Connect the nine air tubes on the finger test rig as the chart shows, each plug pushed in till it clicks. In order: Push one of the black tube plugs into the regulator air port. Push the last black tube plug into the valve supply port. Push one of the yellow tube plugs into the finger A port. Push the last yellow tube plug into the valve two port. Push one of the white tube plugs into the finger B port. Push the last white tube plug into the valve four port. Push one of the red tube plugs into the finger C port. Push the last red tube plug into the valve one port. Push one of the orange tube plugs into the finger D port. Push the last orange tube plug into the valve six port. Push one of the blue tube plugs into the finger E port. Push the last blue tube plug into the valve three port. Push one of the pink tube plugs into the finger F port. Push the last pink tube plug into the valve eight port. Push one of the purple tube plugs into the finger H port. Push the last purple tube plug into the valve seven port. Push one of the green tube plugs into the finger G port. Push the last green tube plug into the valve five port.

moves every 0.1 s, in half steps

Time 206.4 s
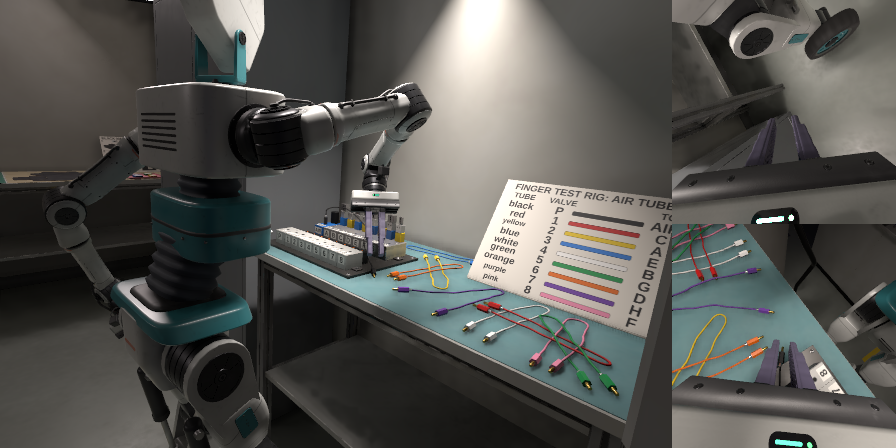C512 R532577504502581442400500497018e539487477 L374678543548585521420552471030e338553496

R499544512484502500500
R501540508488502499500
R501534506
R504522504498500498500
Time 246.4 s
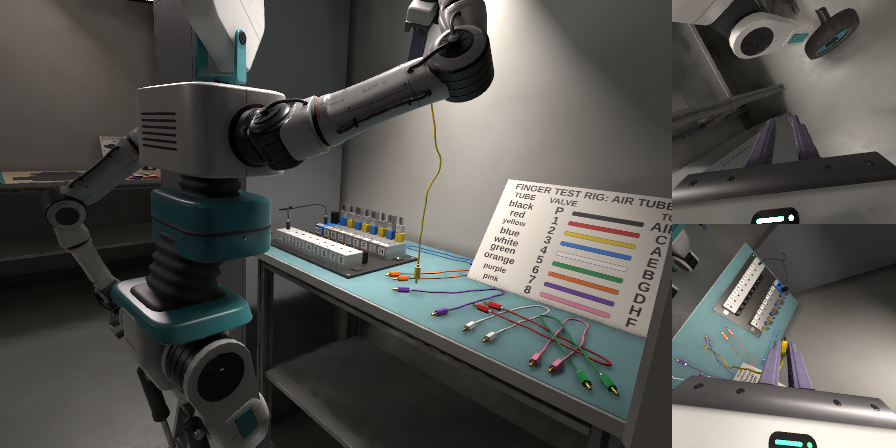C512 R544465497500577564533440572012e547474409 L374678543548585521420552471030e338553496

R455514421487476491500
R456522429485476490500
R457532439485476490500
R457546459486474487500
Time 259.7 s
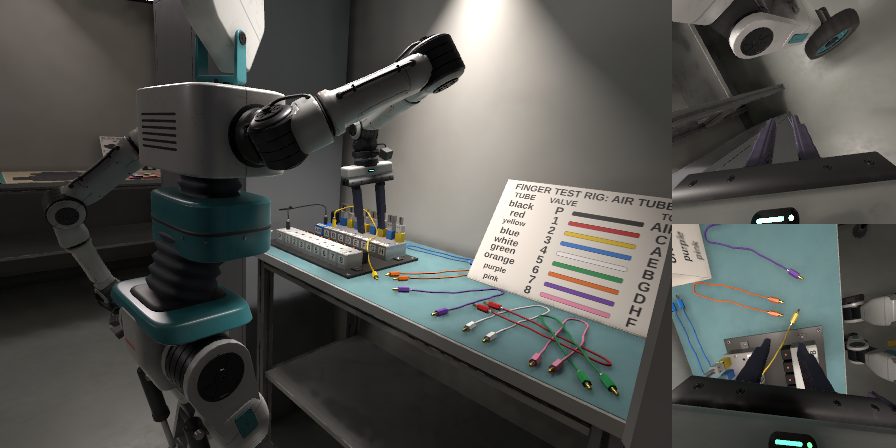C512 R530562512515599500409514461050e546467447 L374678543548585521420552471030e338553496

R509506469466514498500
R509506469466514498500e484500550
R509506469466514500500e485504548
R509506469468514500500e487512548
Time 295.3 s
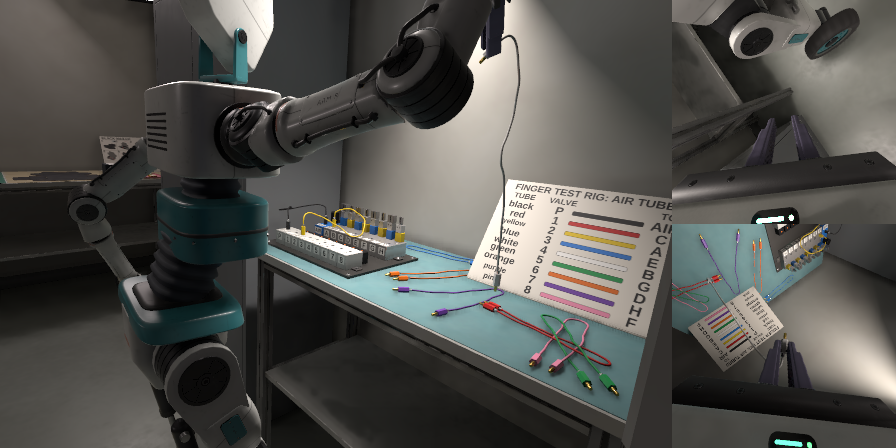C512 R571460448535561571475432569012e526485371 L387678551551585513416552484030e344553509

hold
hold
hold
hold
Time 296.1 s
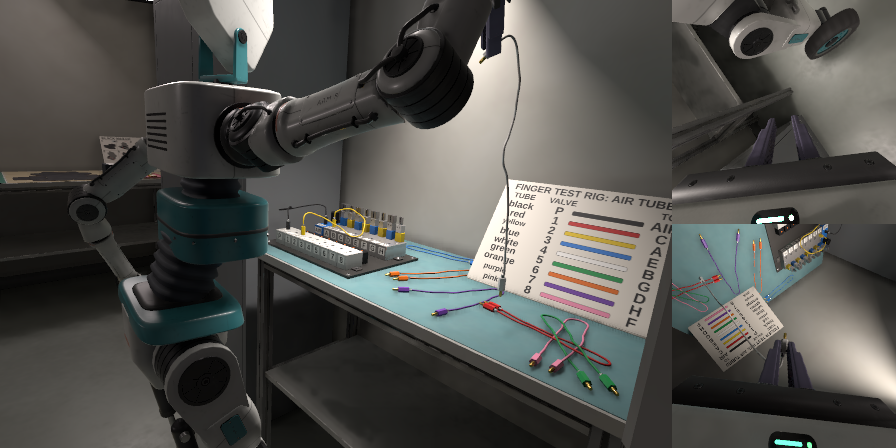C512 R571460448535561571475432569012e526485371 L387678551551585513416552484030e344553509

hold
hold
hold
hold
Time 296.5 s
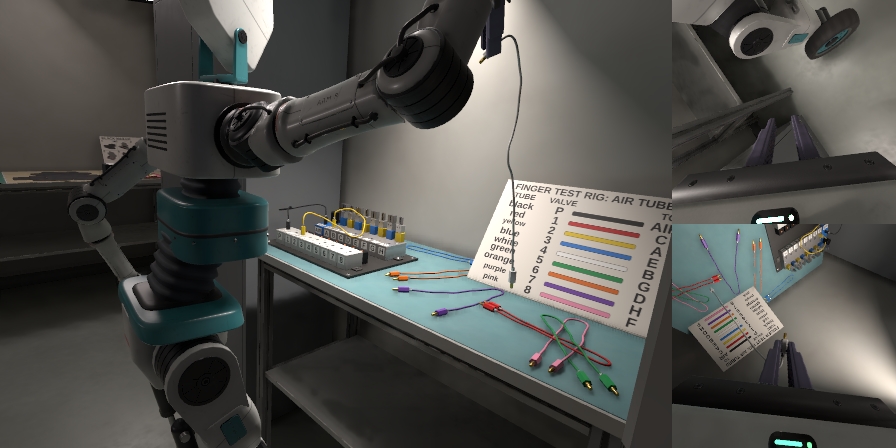C512 R571460448535561571475432569012e526485371 L387678551551585513416552484030e344553509

hold
hold
hold
hold
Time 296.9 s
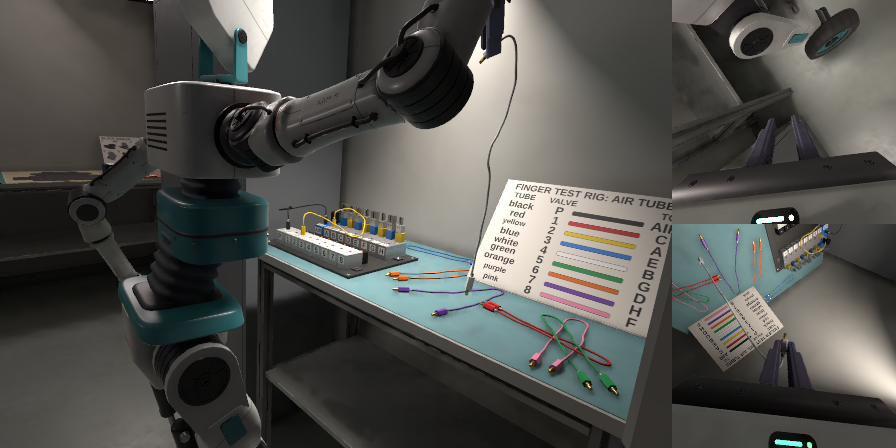C512 R571460448535561571475432569012e526485371 L387678551551585513416552484030e344553509

hold
hold
hold
hold
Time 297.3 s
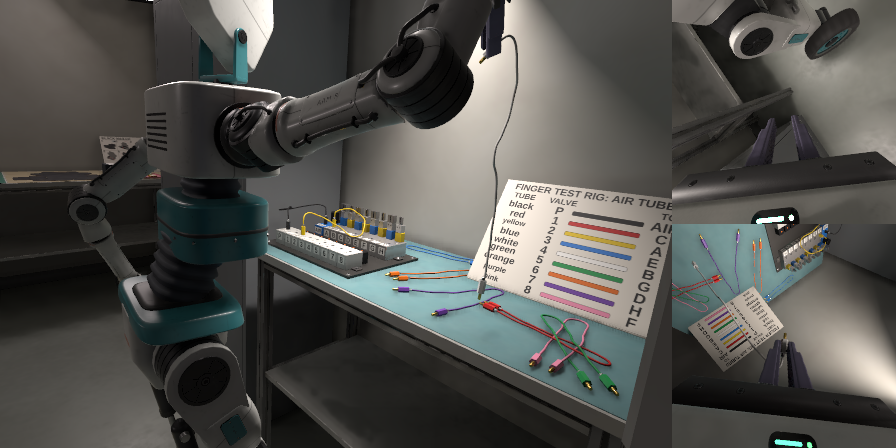C512 R571460448535561571475432569012e526485371 L387678551551585513416552484030e344553509

hold
hold
hold
hold
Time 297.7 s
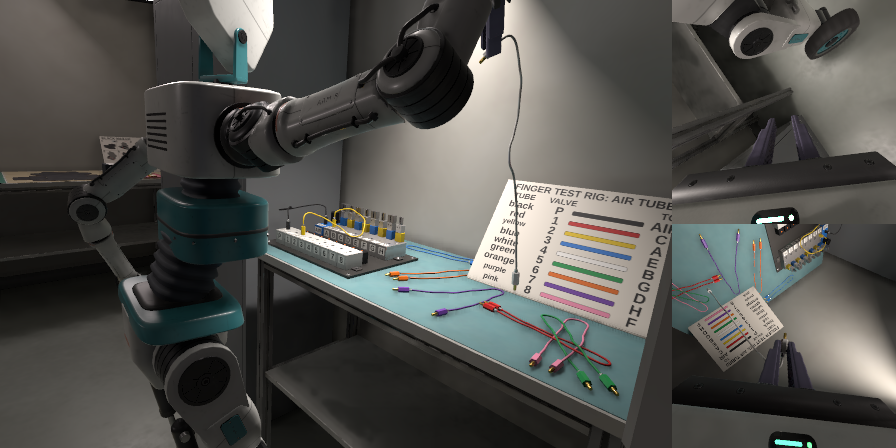C512 R571460448535561571475432569012e526485371 L387678551551585513416552484030e344553509

hold
hold
hold
hold
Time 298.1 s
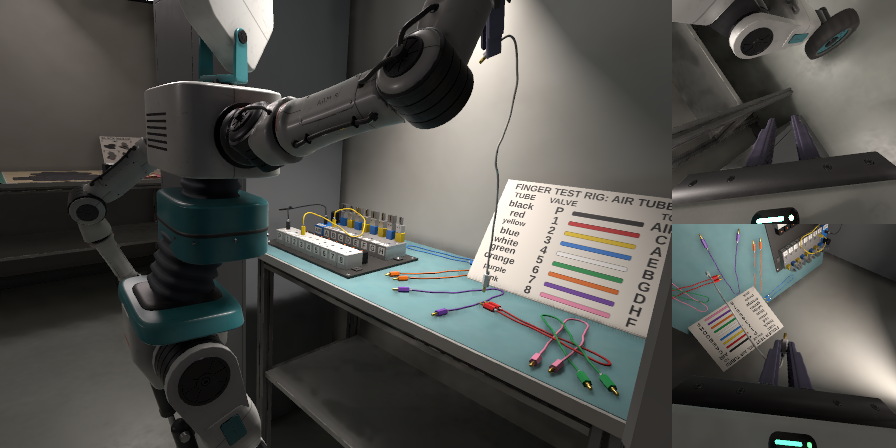C512 R571460448535561571475432569012e526485371 L387678551551585513416552484030e344553509

hold
hold
hold
hold
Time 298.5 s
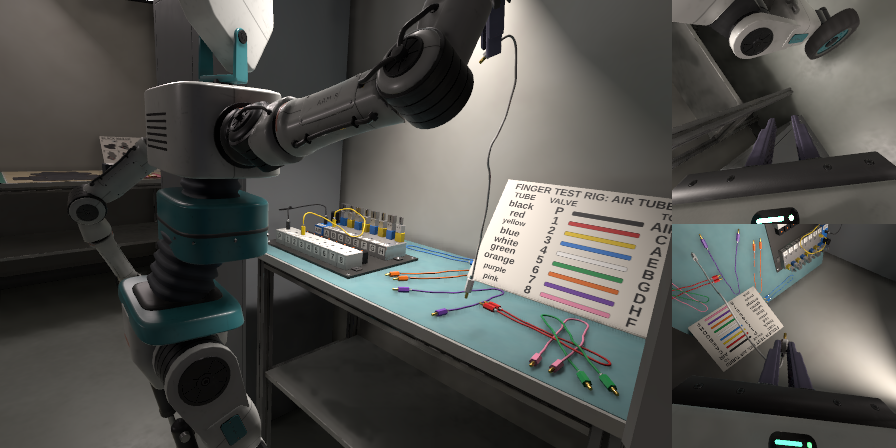C512 R571460448535561571475432569012e526485371 L387678551551585513416552484030e344553509

hold
hold
hold
hold
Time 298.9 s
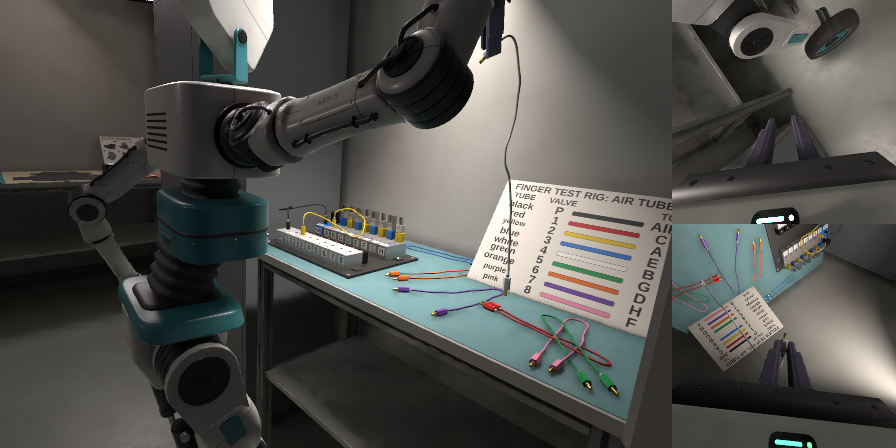C512 R571460448535561571475432569012e526485371 L387678551551585513416552484030e344553509

hold
hold
hold
hold
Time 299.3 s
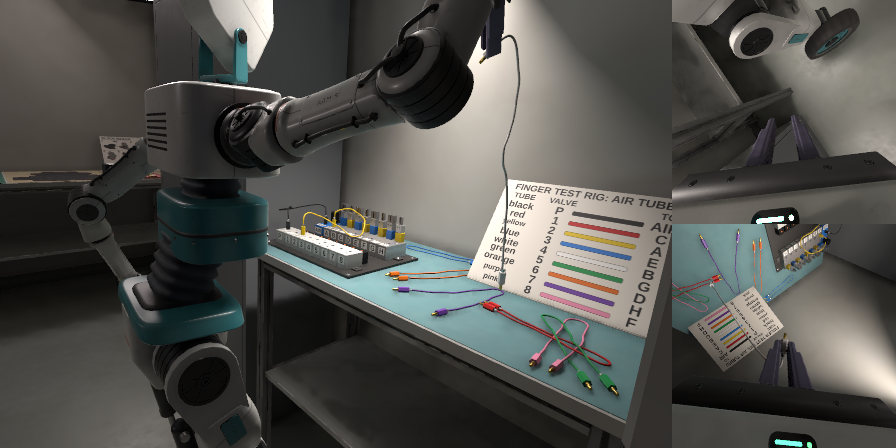C512 R571460448535561571475432569012e526485371 L387678551551585513416552484030e344553509

hold
hold
hold
hold
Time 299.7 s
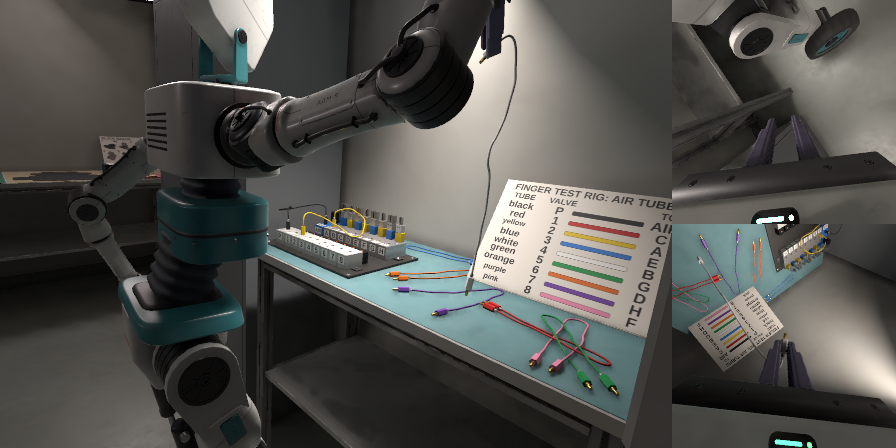C512 R571460448535561571475432569012e526485371 L387678551551585513416552484030e344553509

hold
hold
hold
hold
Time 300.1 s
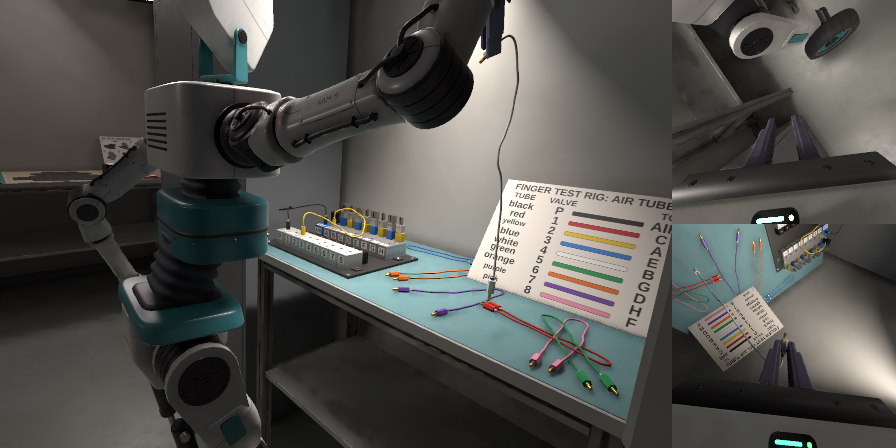C512 R571460448535561571475432569012e526485371 L387678551551585513416552484030e344553509

hold
hold
hold
hold
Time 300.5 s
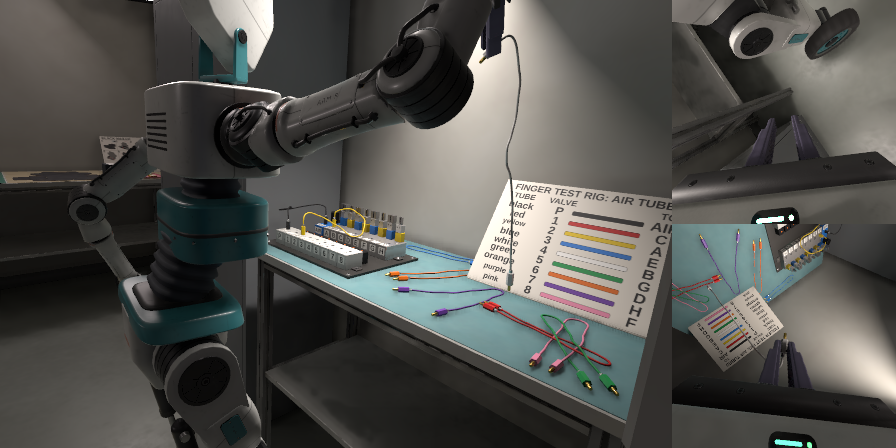C512 R571460448535561571475432569012e526485371 L387678551551585513416552484030e344553509

hold
hold
hold
hold
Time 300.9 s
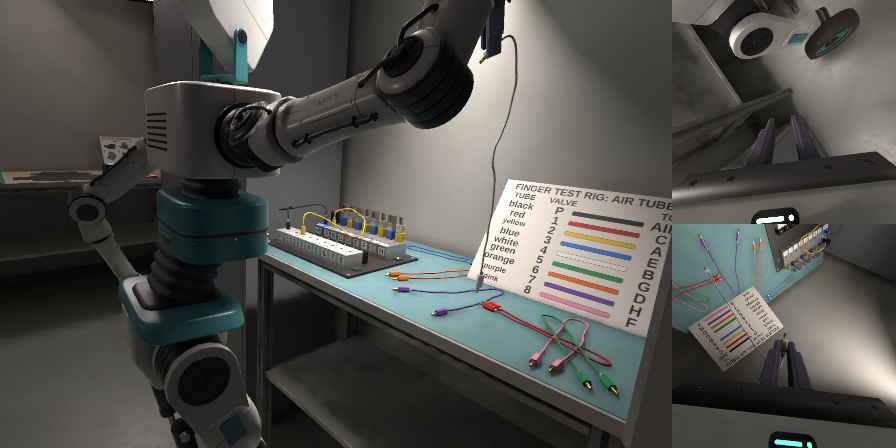C512 R571460448535561571475432569012e526485371 L387678551551585513416552484030e344553509

hold
hold
hold
hold
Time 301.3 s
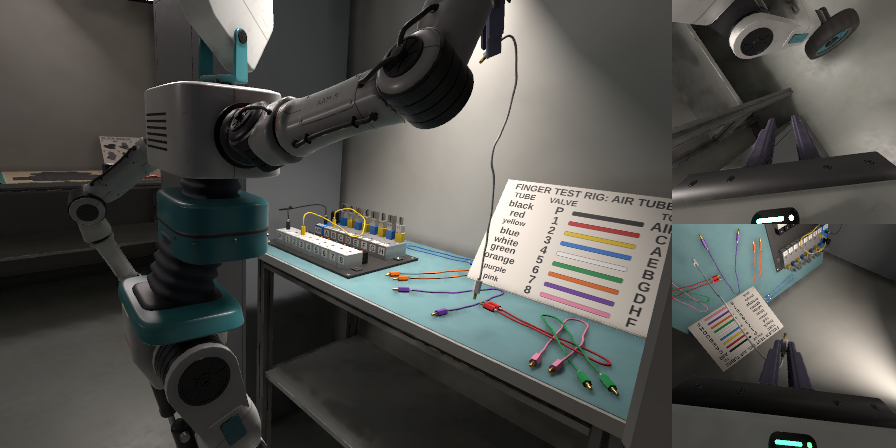C512 R571460448535561571475432569012e526485371 L387678551551585513416552484030e344553509

hold
hold
hold
hold
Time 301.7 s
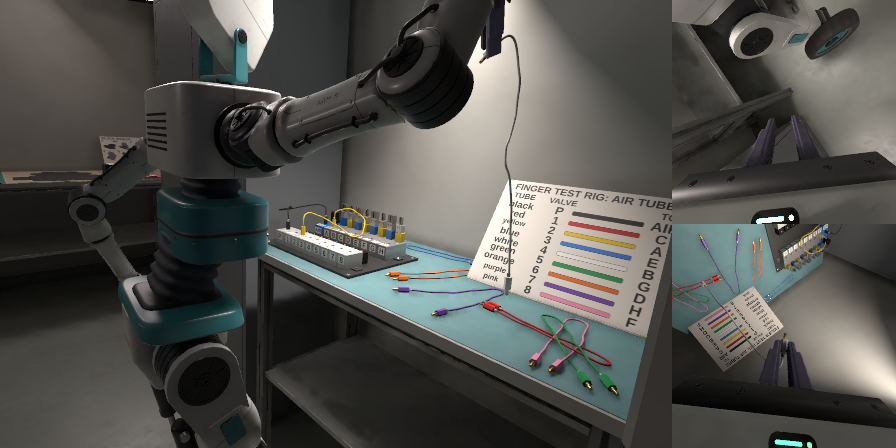C512 R571460448535561571475432569012e526485371 L387678551551585513416552484030e344553509

hold
hold
hold
hold
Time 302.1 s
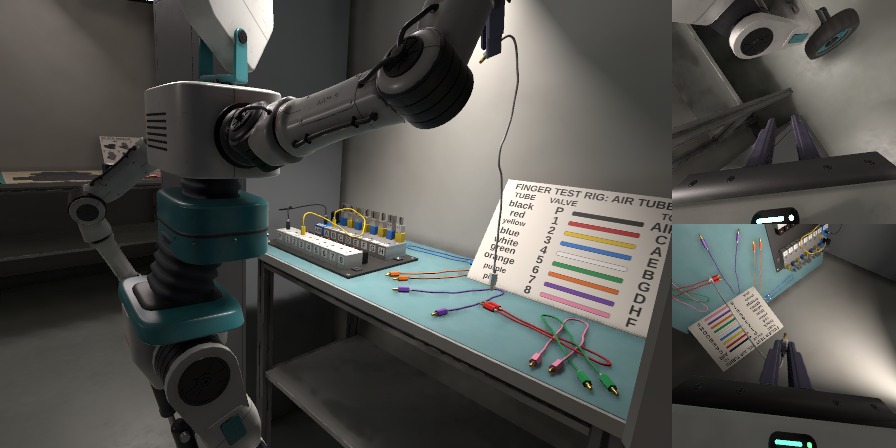C512 R571460448535561571475432569012e526485371 L387678551551585513416552484030e344553509

hold
hold
hold
hold
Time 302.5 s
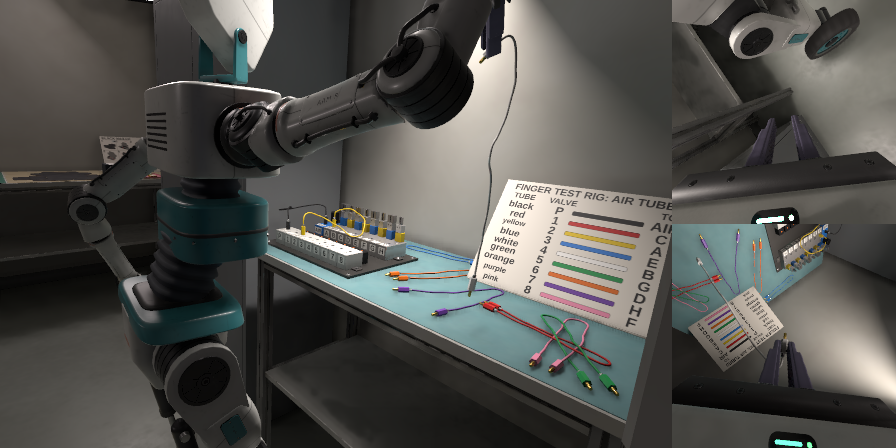C512 R571460448535561571475432569012e526485371 L387678551551585513416552484030e344553509

hold
hold
hold
hold
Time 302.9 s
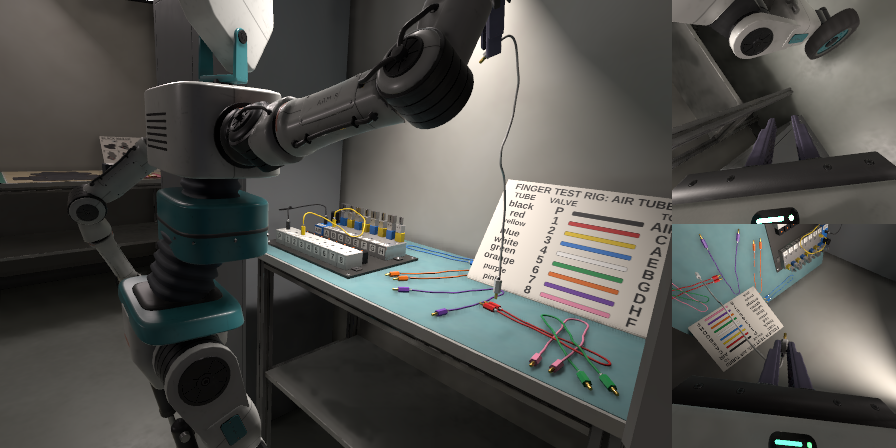C512 R571460448535561571475432569012e526485371 L387678551551585513416552484030e344553509

hold
hold
hold
hold
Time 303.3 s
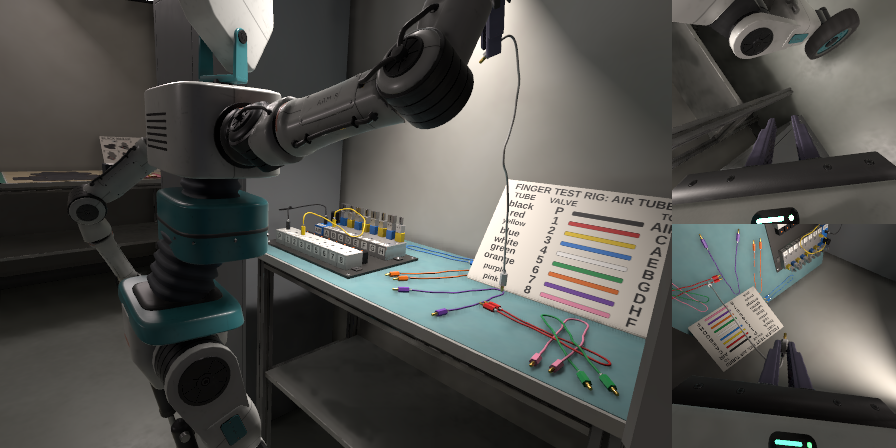C512 R571460448535561571475432569012e526485371 L387678551551585513416552484030e344553509

hold
hold
hold
hold
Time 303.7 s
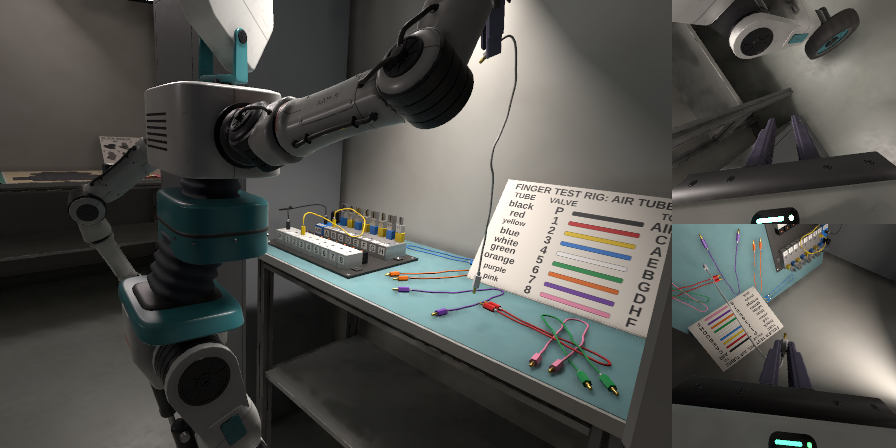C512 R571460448535561571475432569012e526485371 L387678551551585513416552484030e344553509

hold
hold
hold
hold
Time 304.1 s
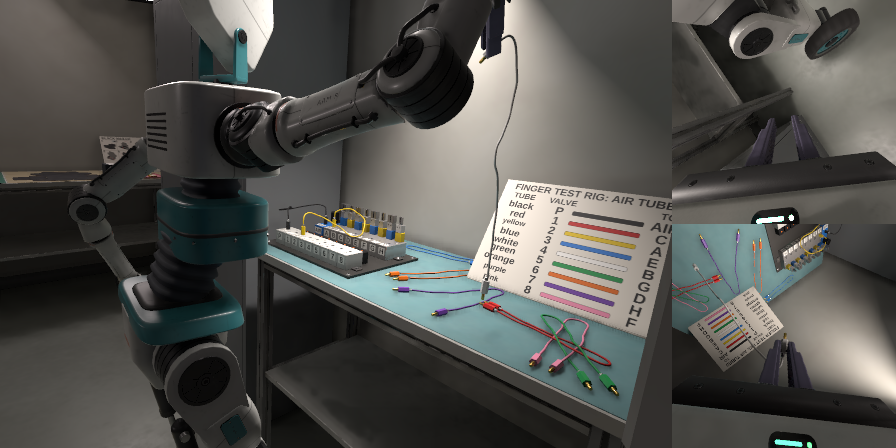C512 R571460448535561571475432569012e526485371 L387678551551585513416552484030e344553509

hold
hold
hold
hold
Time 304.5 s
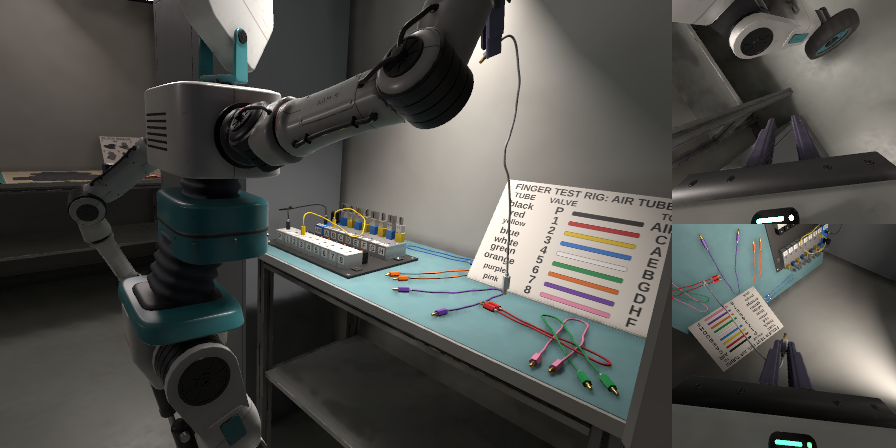C512 R571460448535561571475432569012e526485371 L387678551551585513416552484030e344553509

hold
hold
hold
hold
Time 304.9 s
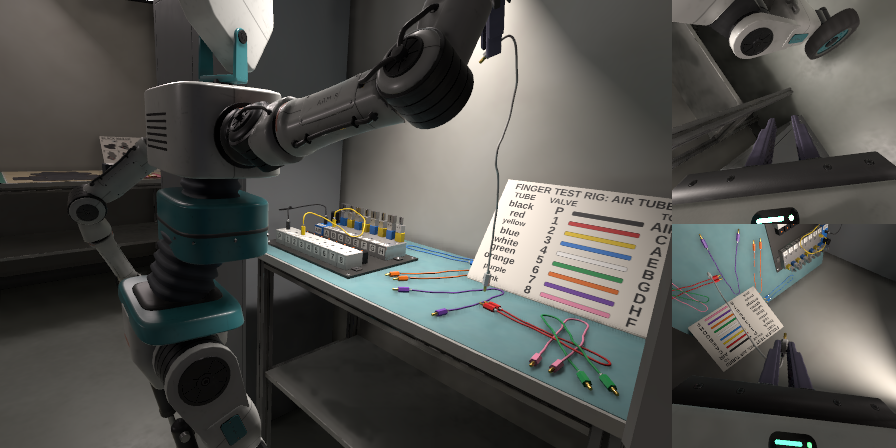C512 R571460448535561571475432569012e526485371 L387678551551585513416552484030e344553509

hold
hold
hold
hold
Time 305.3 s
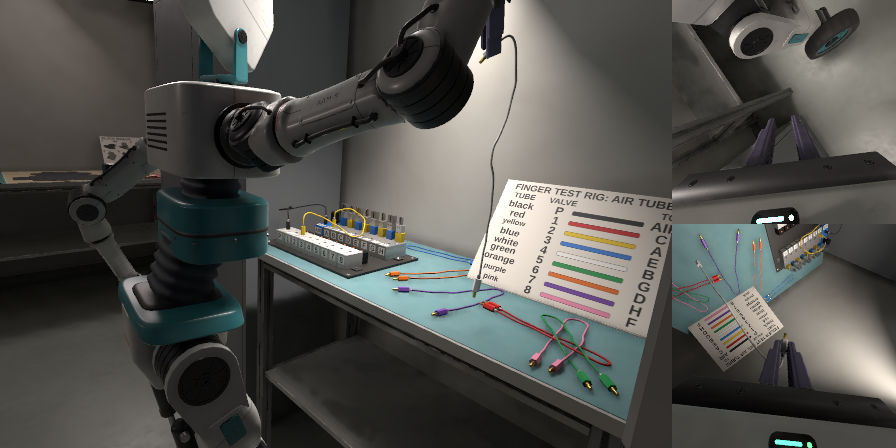C512 R571460448535561571475432569012e526485371 L387678551551585513416552484030e344553509

hold
hold
hold
hold
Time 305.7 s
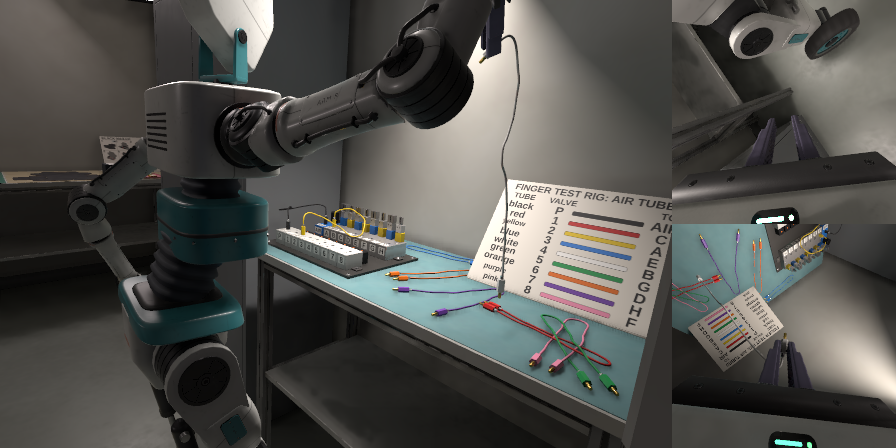C512 R571460448535561571475432569012e526485371 L387678551551585513416552484030e344553509

hold
hold
hold
hold
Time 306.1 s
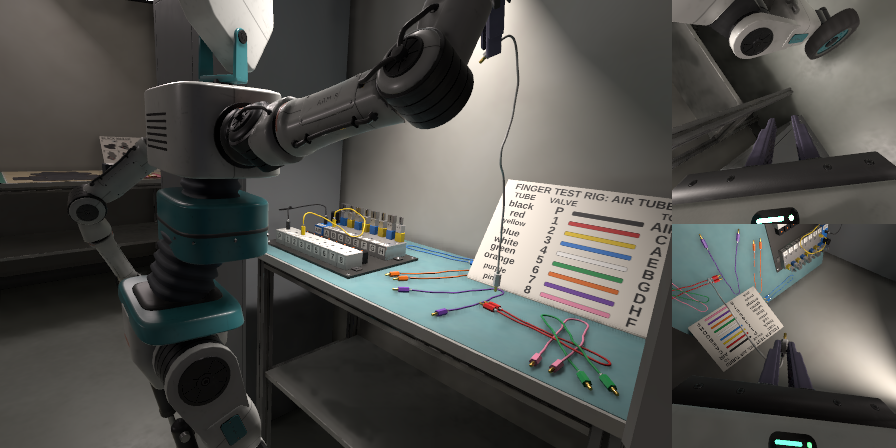C512 R571460448535561571475432569012e526485371 L387678551551585513416552484030e344553509

hold
hold
hold
hold
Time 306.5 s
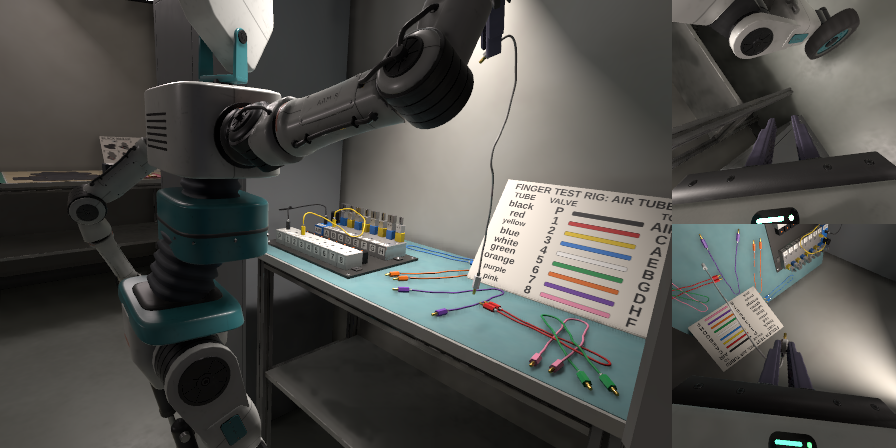C512 R571460448535561571475432569012e526485371 L387678551551585513416552484030e344553509

hold
hold
hold
hold
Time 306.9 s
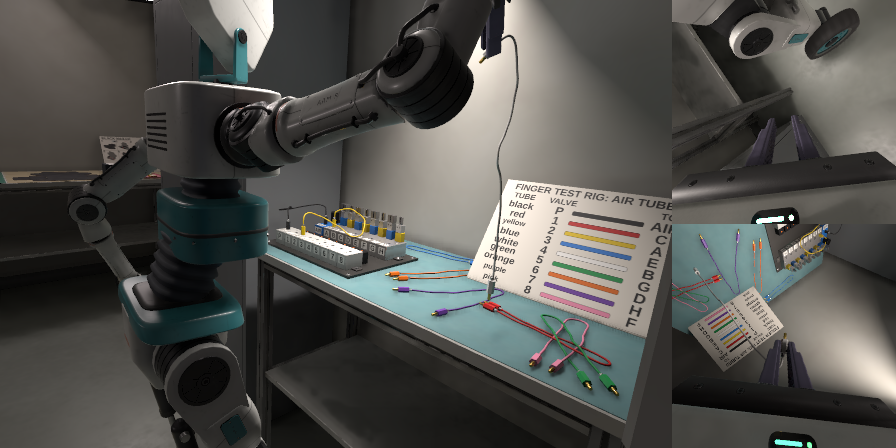C512 R571460448535561571475432569012e526485371 L387678551551585513416552484030e344553509

hold
hold
hold
hold
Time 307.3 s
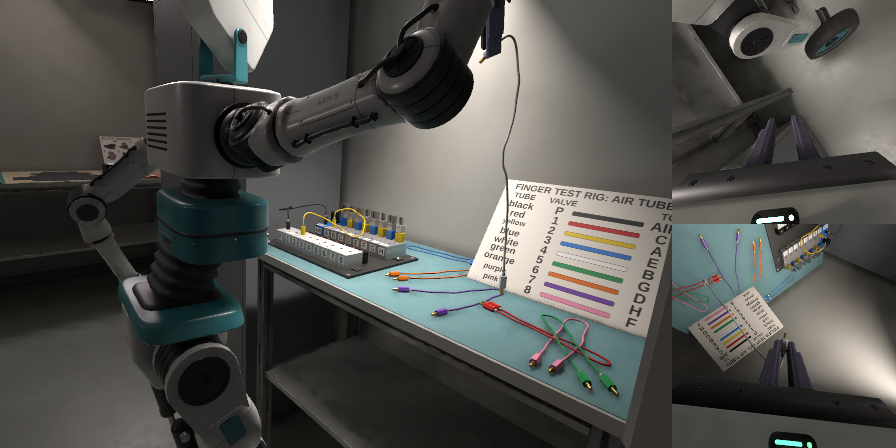C512 R571460448535561571475432569012e526485371 L387678551551585513416552484030e344553509

hold
hold
hold
hold
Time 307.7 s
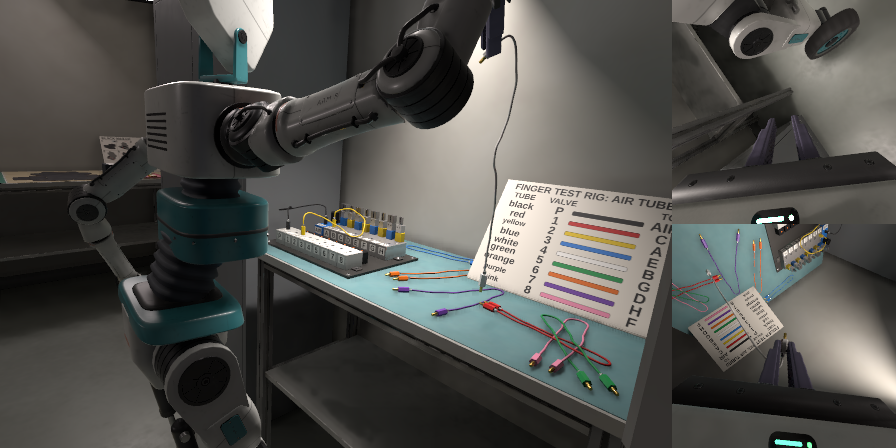C512 R571460448535561571475432569012e526485371 L387678551551585513416552484030e344553509

hold
hold
hold
hold
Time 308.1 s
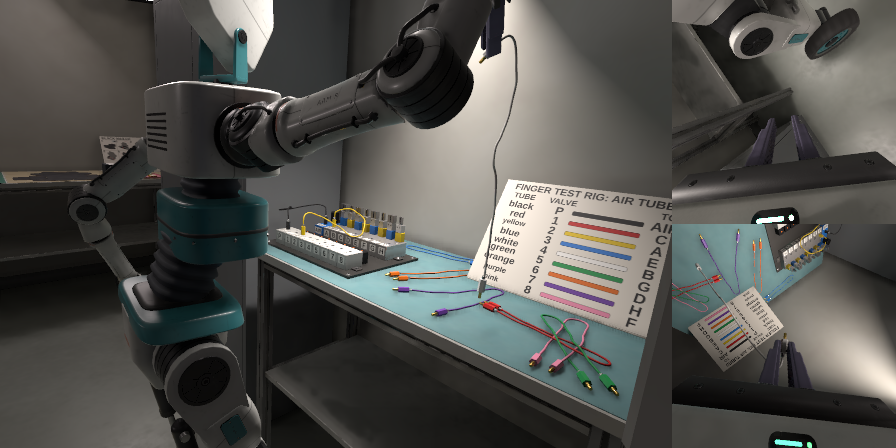C512 R571460448535561571475432569012e526485371 L387678551551585513416552484030e344553509

hold
hold
hold
hold
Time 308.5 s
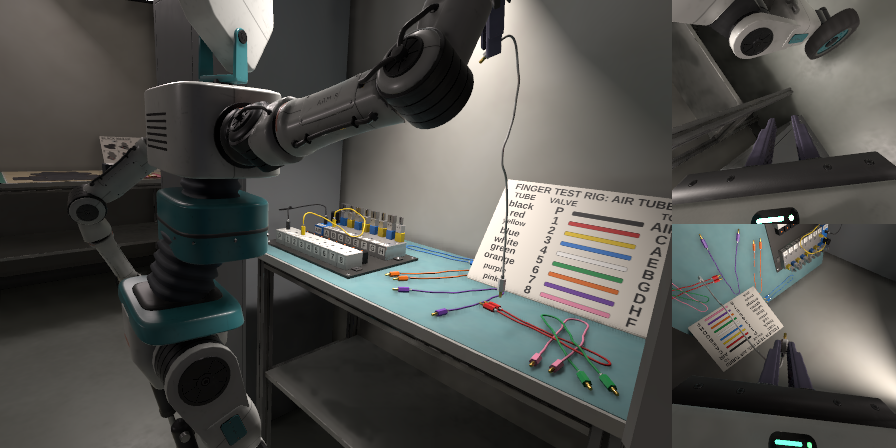C512 R571460448535561571475432569012e526485371 L387678551551585513416552484030e344553509

hold
hold
hold
hold
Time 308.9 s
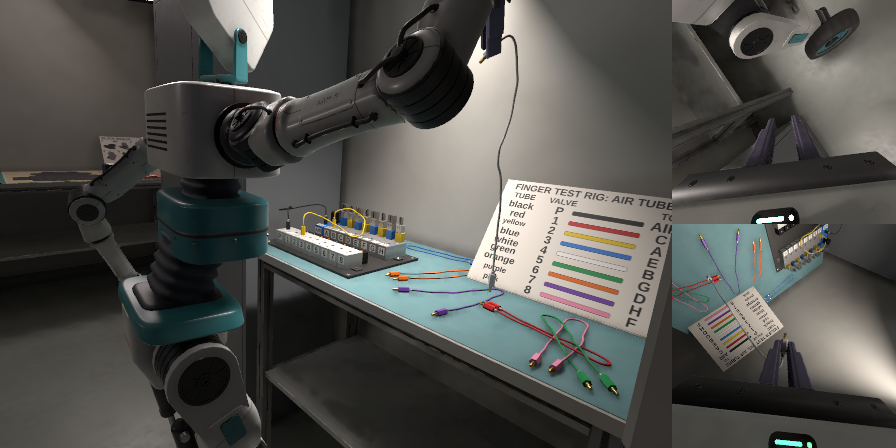C512 R571460448535561571475432569012e526485371 L387678551551585513416552484030e344553509

hold
hold
hold
hold
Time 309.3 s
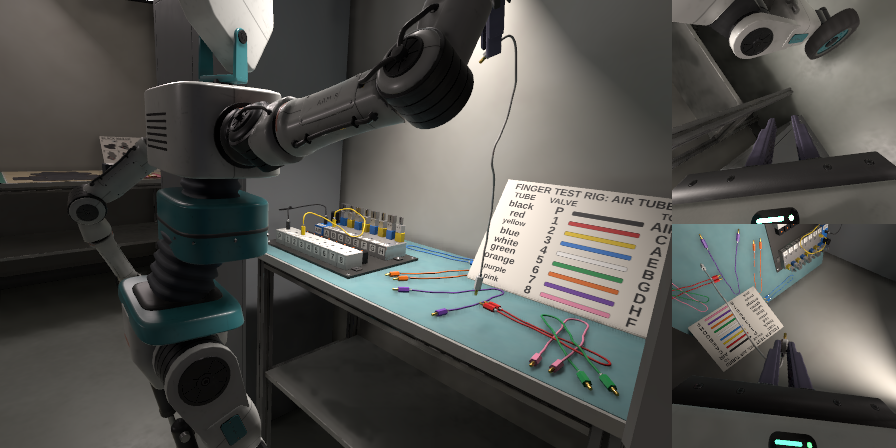C512 R571460448535561571475432569012e526485371 L387678551551585513416552484030e344553509

hold
hold
hold
hold
